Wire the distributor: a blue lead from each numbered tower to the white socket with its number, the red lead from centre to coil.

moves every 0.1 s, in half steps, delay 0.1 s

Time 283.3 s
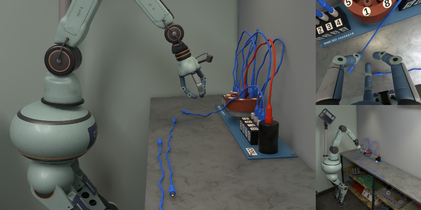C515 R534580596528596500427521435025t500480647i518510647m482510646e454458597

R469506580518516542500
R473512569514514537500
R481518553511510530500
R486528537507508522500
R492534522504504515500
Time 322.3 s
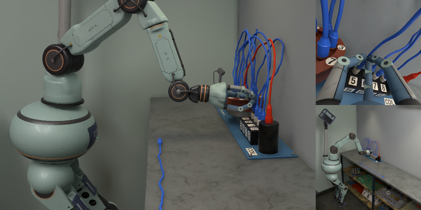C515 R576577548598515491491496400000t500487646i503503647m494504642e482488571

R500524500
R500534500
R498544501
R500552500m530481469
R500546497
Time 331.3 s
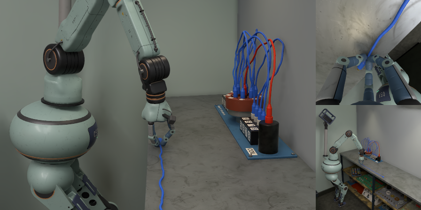C515 R495603527500599514400500498000t500487646i504503646m495504642e460471558

R500462513499496498500t500526484i469481471m522486481
R502458532495490497500t500521488i475485479m516489488
R505460552491482495500t500516492i480488485m511492493
R506468576488474491500
R509474592486466488500
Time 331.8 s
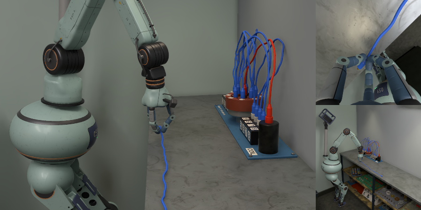C515 R496593538503600508401504485001t500486646i504503646m495505643e454462570

R514478606484460482500t500517491m512491491
R516478612483456478500t500519490i478486482m514490490
R519478615482452476500t500522487i474484478m518488486
R523478614482450474500t500525484i471482472m522486481
R528478607482452471500t500528481i467480467m525484477
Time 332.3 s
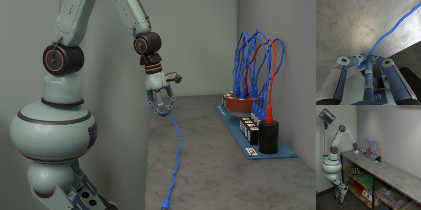C515 R502587568522597495419516444001t500487646i504504646m495505642e444453588

R532478602484452470500t500531478i465478462m528482473
R539476602485454468500t500533475i462477457m530481469
R547474603484454467500
R553472603486456465500
R555474597487460464500
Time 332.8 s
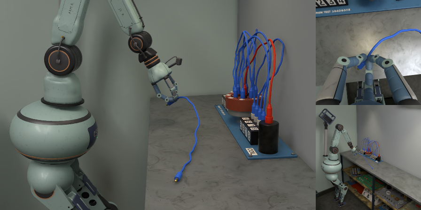C515 R514581594552585496456522413000t500487646i504503646m495504642e439451596

R562476589486464463500
R568476587486466463500
R572476579488470461500
R575478571489474460500
R582478566488480459500
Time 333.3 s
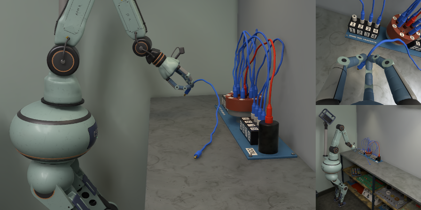C515 R533574616578563505491519402000t500487646i504503646m495504642e449455603

R589478562487482457500
R596480557487486454500
R599480549487490451500
R595486540488492456500
R587494531492496463500
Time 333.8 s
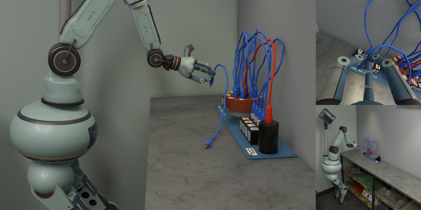C515 R558567631596528510509505401000t500487646i504503646m495504642e467469612

R577506521495498474500
R567518514497500480500
R548526506499500488500
R531526501
R517520499t500531478i464478461m528482473
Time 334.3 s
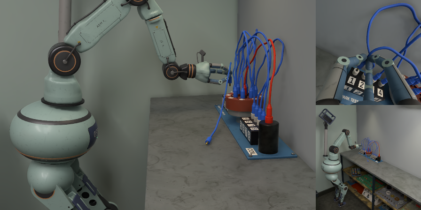C515 R574571635599513510510501401000t500487646i504503646m495504642e479482616

R507514499t500526483i469481470m523485480
Rt500521488i475484478m517489487
R502502499t500516491i480487484m511492492
hold
Rt500517491
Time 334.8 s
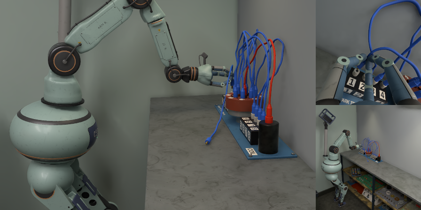C515 R574572635599513510510501401001t500486646i504503646m495505642e480484616

hold
hold
R500502500494500505500
R501504502489500509500
R501508502492500506500
R503510500497500502500
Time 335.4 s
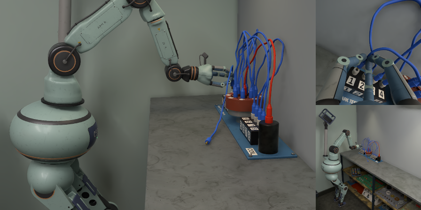C515 R575573635598517509510497401001t500486646i504503646m494505643e480483616

R506512498
R508512497
R504512499
R500512500
R498512501
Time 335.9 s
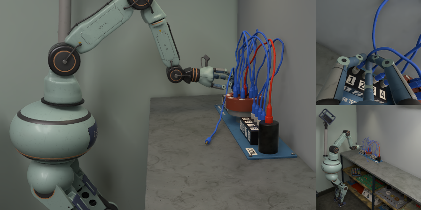C515 R576576635598518509510496401001t500486646i504503646m494505642e481485616

R498514501t500520488i476485480m516489488
Rt500522487i474484478m518488486
Rt500518490i479487483m513491490
Rt500514493i484489488m508493494
Rt500509495i489492492m503496498
R500508500t500509496i489492493
R500520500t500510495i488492492m505496497
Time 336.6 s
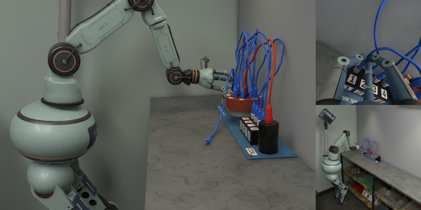C515 R575578635598517509510496401002t500486646i504503646m494505643e482486617

R500534500t500512495i487491491m506495497
R500544500t500511495i487492491
R502548499t500512494i485491489m506494496
R503540498t500513494i482490489m506493496
R503530498t500514493i479489487m504492496
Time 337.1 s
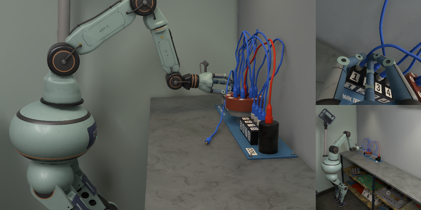C515 R575582635598515510510497401005t500485647i509504648m499507642e485491618

R503510498t500515492i477488485m504491495
R504492499t500516492m505491495
R504490499t500517491i476487484m507491494
Rt500518491i477487483m508490493
Rt500518490i476487482m510490492
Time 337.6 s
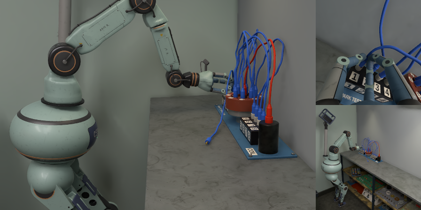C515 R575581635598518509510496401003t500486647i507503648m497506642e483488617

Rt500519489i475486481m511490491
R503496498
R503494498t500513493i483491487m505493495
R503490498t500502497i499500495m494500501
Rt500495500i510506499m486504505
R502492499t500494501i513507500m486504505
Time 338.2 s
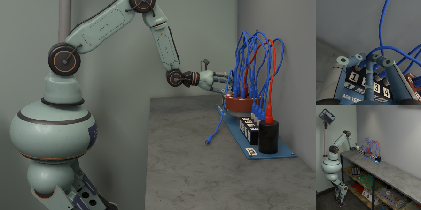C515 R575580635598518509510496401007t500484646i507505645m491506643e483487617

R492494499t500494501i514507502
R480496498t500497500i508504501
R465492491497500502500
R454488480492500506500t500501500i501500500
R453488463485500514500i499499500
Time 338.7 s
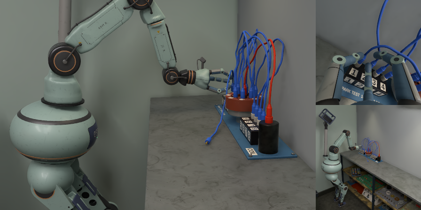C515 R568577633598520509510494401027t500479646i520511646m482510646e479483616

R459492444477498523500i498499500
R467496425469496529500
R474500408464496535500
R480500406463494537500
R481500404463490537500
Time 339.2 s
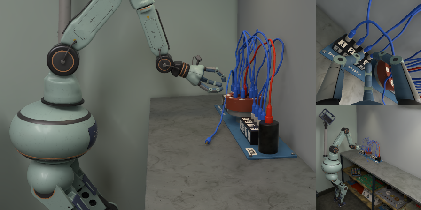C515 R559577612588548503519470406025t500480647i518510646m482510647e468468604

R481502404464488538500
R482502405467488539500
R481500404468486540500
R480502406471484541500
R481502408474484538500
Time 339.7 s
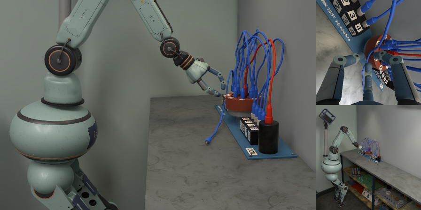C515 R553578586565576494545455423025t500480647i518510646m482510647e459461594

R484504411477484536500
R483504407478482540500
R481504401480478543500
R481502401483478544500
R482504402486478544500
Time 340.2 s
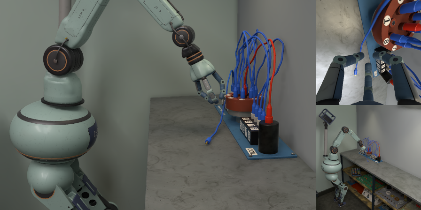C515 R546579561535593489573465442025t500480647i518510646m482510647e461463586

R483506404489476544500
R483506404492476545500
R485512415495480539500
R486520430497482532500
R489528450498488524500
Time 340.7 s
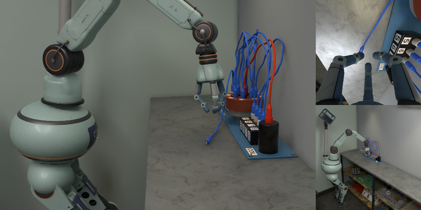C515 R540582537501599488592494460025t500480647i518510646m482510647e472474574

R495532471498494514500
R497528487
R500520497
hold
hold
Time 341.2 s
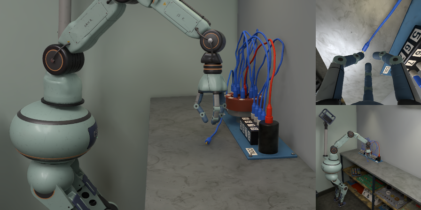C515 R539588533495599487593500463025t500480647i518510646m482510647e475480572

R500500500
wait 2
R500508503500498500500
R499520508
R500538513
R501548517
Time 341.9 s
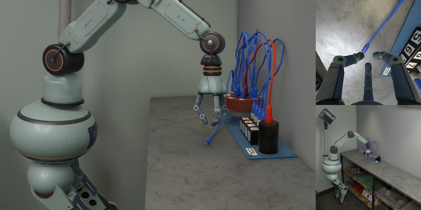C515 R539591534495599487593500464025t500480647i518510646m482510647e477481572

R500550513
R499544508500498500500
R500534503
R498528501
R499518498
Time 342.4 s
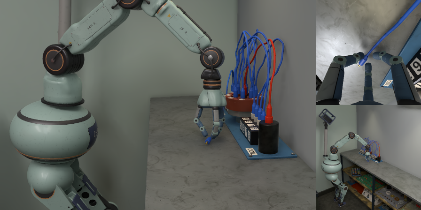C515 R539603536495599487594500465025t500480647i518510646m482510647e480486571

R500510500
hold
R499506498
Ri502501502
hold
Rt500505500i498499502m504498500
Ri498499501
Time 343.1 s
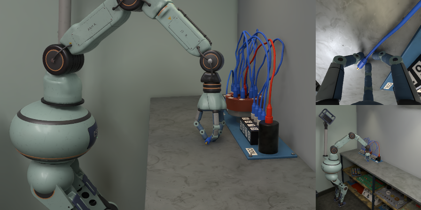C515 R539604536496599487594499465024t500480647i517509646m482510647e481486571

Rt500505500i497499501m505498500
Rt500501500i497499501m502499500
Rt500499500i497499501m500500499
Ri497498501
Ri497498501
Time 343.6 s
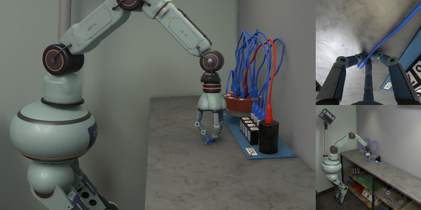C515 R539604536496599487594500465015t500484647i511507646m485509647e481486571

Ri497498501m500499500
Ri497498500m499500500
Ri496498500
Ri496498500
Ri497498500
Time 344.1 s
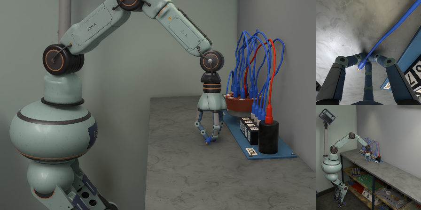C515 R539604536495599487593500465012t500484646i506504646m484510646e481486571

Ri496497500
hold
Ri496497500
Rt500506498i493495496m507496497
Rt500520490i477487481m523486485
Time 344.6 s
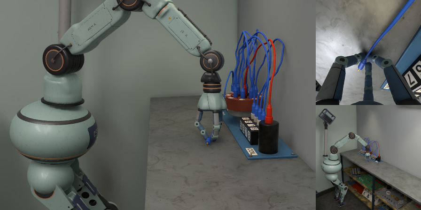C515 R539604536496599487593500465010t500483647i503502647m484510646e481486571

Rt500531479i466480462m535479470
Rt500534475i462477455m533480468
Rt500533476m529483471
Rm529483472
hold
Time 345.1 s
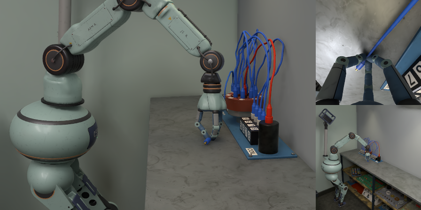C515 R539604536495599487594500465000t500486646i503502646m494504641e481486571

hold
hold
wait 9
R500498500
R500488500
R500472500500502500500t500531479i464479460m527484475
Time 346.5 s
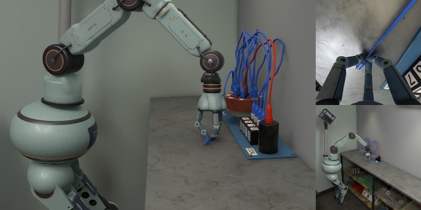C515 R539603536495599487594500465000t500486646i503502646m495503641e480486571

R501456504499504496500t500526484i468481469m521487482
R503446513497510490500t500521488i474484477m516491488
R504442522496518482500t500516492i479487484m510494494
R509438531498526471500m511494493
R511438537499532463500
